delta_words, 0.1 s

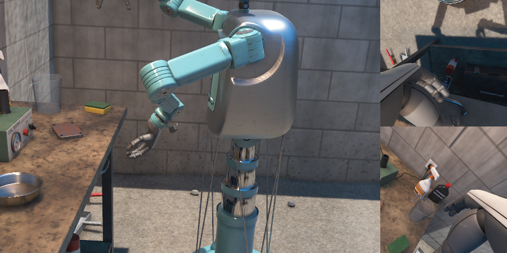R -290 200 1909, 0 100 0, -100 0 2, 96, tips 15 -12 123, 21 106 124, 4 106 125. L -182 667 1556, -79 39 -46, -3 -79 -61, 35, tips 15 -22 124, 21 -72 125, 4 -72 125. Camera 799, 2 34 94, 100 -5 0

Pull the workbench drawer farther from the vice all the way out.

R right 0 L left 1 down 18 away 9 tipnear 6 cw 8 open 1t500499500i500500500m500500500
